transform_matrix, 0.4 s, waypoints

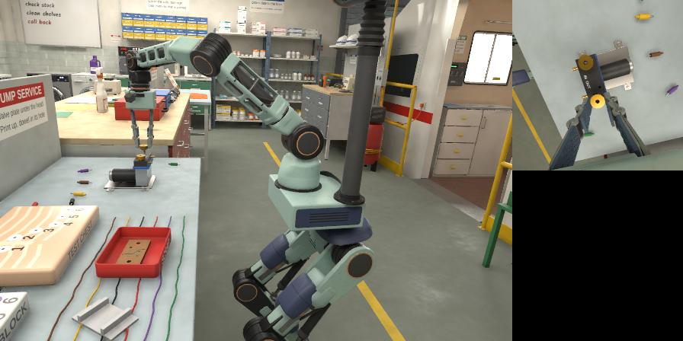R 523 -298 145, 0 0 -100, 100 -9 0, 29. Base. Camera 397 1007 455, -21 -93 -31, -98 21 5
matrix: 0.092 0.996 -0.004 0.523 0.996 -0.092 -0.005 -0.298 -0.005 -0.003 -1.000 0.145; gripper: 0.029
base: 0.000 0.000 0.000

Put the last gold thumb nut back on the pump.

matrix: 0.092 0.996 -0.003 0.523 0.996 -0.092 -0.004 -0.297 -0.004 -0.003 -1.000 0.134; gripper: 0.023
